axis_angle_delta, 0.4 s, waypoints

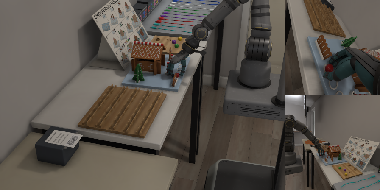R 402 48 867, 0 0 -100, 86 50 0, 28, tips 12 19 105, 18 59 106, 3 60 105. Base. Camera 104 1679 1734, 24 -83 -51, -96 -26 -2

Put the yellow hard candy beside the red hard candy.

position: 0.0 0.0 1.3; gripper: 3.2; thumb: 0.0 -0.2 0.0; index: 0.0 0.2 -0.1; middle: 0.1 0.1 0.0
base: 0.0 0.0 0.0
